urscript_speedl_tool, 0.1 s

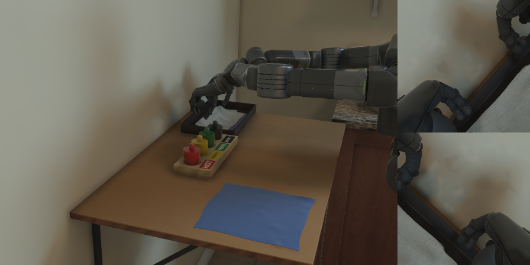R 79 574 1829, -20 98 7, -96 -21 20, 41, tips 15 19 125, 24 75 126, 6 75 126, -10 40 66, -22 39 59. L 18 574 1669, -19 98 7, 80 20 -57, 25, tips 14 -27 125, 24 -67 125, 7 -67 125, -10 -41 66, -22 -39 60. Base. Camera 1531, 0 36 93, 100 -1 0

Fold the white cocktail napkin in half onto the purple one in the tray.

speedl(in_tool([-0.003, 0.000, -0.002, 0.00, 0.00, 0.00]), a=5) # right
rq_move(144) # right
set_thumb([0.000, 0.000, 0.000]) # right
set_index([0.000, 0.000, 0.000]) # right
set_middle([0.000, 0.000, 0.000]) # right
set_ring([0.000, 0.000, 0.000]) # right
set_little([0.000, 0.000, 0.000]) # right
speedl(in_tool([0.000, 0.000, 0.000, 0.00, 0.00, 0.00]), a=5) # left
rq_move(188) # left
set_thumb([0.000, 0.000, 0.000]) # left
set_index([0.000, 0.000, 0.000]) # left
set_middle([0.000, 0.000, 0.000]) # left
set_ring([0.000, 0.000, 0.000]) # left
set_little([0.000, 0.000, 0.000]) # left
set_base([0.000, 0.000, 0.00])
